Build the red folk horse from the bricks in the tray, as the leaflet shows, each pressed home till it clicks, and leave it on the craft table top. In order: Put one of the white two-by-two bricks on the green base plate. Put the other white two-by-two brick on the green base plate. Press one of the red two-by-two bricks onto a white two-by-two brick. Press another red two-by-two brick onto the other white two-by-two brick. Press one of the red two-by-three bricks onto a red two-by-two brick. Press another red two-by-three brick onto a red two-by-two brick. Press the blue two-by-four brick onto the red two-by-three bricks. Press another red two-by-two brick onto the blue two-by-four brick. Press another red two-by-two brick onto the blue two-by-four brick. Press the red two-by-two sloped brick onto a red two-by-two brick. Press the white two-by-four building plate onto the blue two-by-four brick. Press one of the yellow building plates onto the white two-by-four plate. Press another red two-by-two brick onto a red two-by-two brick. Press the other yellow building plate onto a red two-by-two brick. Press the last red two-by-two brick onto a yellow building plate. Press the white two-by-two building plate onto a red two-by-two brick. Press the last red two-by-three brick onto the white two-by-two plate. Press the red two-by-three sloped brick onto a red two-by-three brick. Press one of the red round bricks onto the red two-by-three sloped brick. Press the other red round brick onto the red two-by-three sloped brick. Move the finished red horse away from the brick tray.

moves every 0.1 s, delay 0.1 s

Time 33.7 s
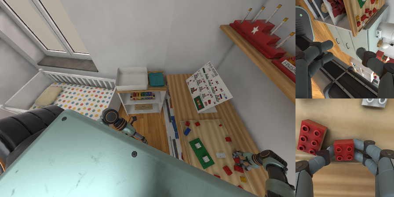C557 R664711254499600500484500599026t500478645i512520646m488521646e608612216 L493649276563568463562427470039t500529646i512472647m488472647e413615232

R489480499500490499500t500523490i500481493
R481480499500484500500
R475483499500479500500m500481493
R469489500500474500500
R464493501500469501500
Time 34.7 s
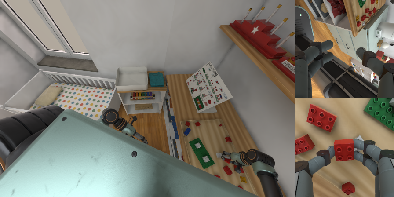C557 R635701255500600500413500549025t500478645i512520646m488521646e597614190 L493649276563568463562427470039t500529646i512472647m488472647e413615232

R462496501500466500500
R461496501500467500500
R463496501500468500500
R468499500500472500500
R474502500500477500500
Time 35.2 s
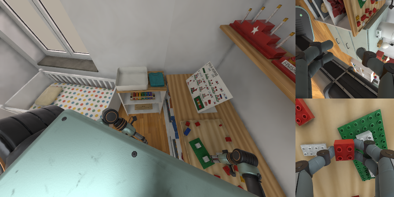C557 R615699256501600500401501489025t500478645i512520646m488521646e586618185 L493649276563568463562427470039t500529646i512472647m488472647e413615232

R480503500500482501500
R486504500500488501500
R492505500500494500500
R498505500500498500500
R500503500
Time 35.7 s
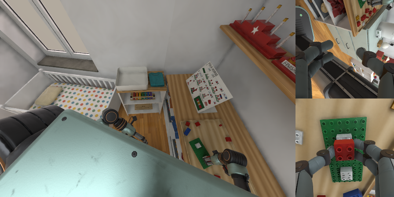C557 R607701256500600500406500465025t500478645i512520646m488521646e580620185 L493649276563568463562427470039t500529646i512472647m488472647e413615232

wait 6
R500500500
hold
hold
R500499500
hold
R500501500499500500500
R499503501498500501500
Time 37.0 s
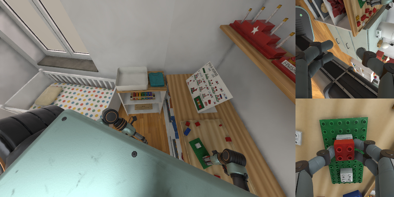C557 R607702256500600500406500465025t500478645i512520646m488521646e580621185 L493649276563568463562427470039t500529646i512472647m488472647e413615232

R499504501
R499503500
R499503499
R500503499
R500501500
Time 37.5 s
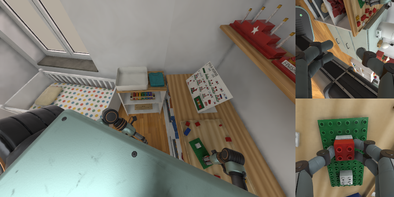C557 R607704256499600498406498465025t500478645i512520646m488521646e579621187 L493649276563568463562427470039t500529646i512472647m488472647e413615232

hold
hold
hold
R500502500
R500505500
R500506500
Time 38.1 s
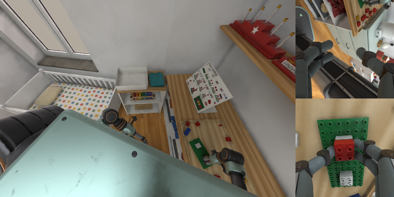C557 R608705256499600498406498465025t500478644i512521646m488521646e579622188 L493649276563568463562427470039t500529646i512472647m488472647e413615232

R500508500
R500508500
R500509500
hold
hold
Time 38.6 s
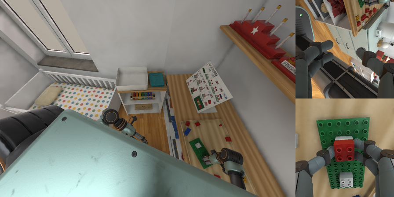C557 R608706257499600499406499465025t500478644i512520646m488520646e580622189 L493649277563568463561427470039t500529646i512472647m488472647e414615232

hold
R500504500t500518493i500485495m500486495
R500501500t500506498i500495499m500495499
R500500500t500499500i500501500m500501500
Rt500498500i500502500m500502500
Rt500498500i500502500m500502500
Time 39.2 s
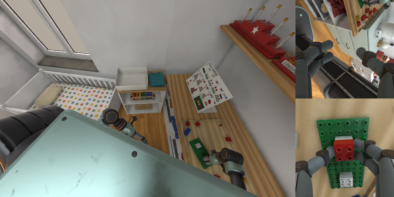C557 R607705256499600498406498465029t500476644i512522646m488522646e579622188 L493649276563568463562427470039t500529646i512472647m488472647e413615232

R499498500
R499485502500505500500t500499500i500501500
R499473505500510500500
R497474509500516500500t500501500i500501500m500501500
R496481512500522500500t500500501i500502500m500502500
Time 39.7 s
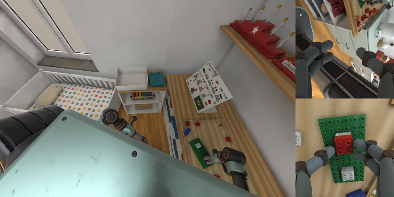C557 R607698258499600499403498475032t500474644i512524646m488523646e581621187 L493649276563568463562427470039t500529646i512472647m488472647e413615232

R495490516500528500500t500499501i500502500m500503500
R494497519500533500500i500502500
R493500520500534500500t500499500
R493501519500535500500t500499500
R494501519500535500500
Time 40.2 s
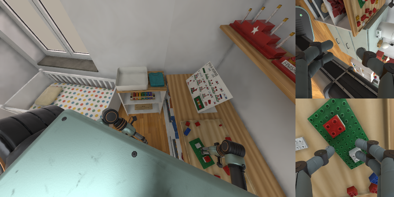C557 R604695267498600499405498532036t500473645i512526646m488526646e576625195 L493649276563568463562427470039t500529646i512472647m488472647e413615232

R494501519500535500500
R494501519500535499500
R494502519500535499500
R493501519500535500500
R493501519500535500500
